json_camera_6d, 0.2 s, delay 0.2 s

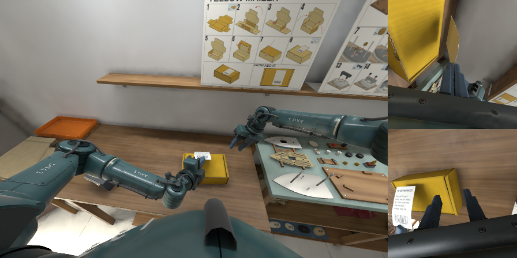R 205 89 628, -34 70 63, 94 26 22, 40. L 36 135 555, 45 -26 85, 1 -96 -29, 0. Base. Head 8 42. Camera 638, 0 -74 -67
{"right": {"position": [0.205, 0.089, 0.628], "rotation": [0.009, -0.669, 0.743, 0.939, 0.262, 0.224], "gripper": 0.040}, "left": {"position": [0.036, 0.135, 0.555], "rotation": [-0.893, -0.138, 0.428, 0.007, -0.956, -0.294], "gripper": 0.000}, "base": [0.000, 0.000, 0.000], "head": [0.138, 0.734]}

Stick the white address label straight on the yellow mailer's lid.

{"right": {"position": [0.205, 0.089, 0.628], "rotation": [0.009, -0.669, 0.743, 0.939, 0.262, 0.224], "gripper": 0.040}, "left": {"position": [0.063, 0.131, 0.559], "rotation": [-0.899, -0.129, 0.419, 0.001, -0.956, -0.292], "gripper": 0.000}, "base": [0.000, 0.000, 0.000], "head": [0.137, 0.734]}
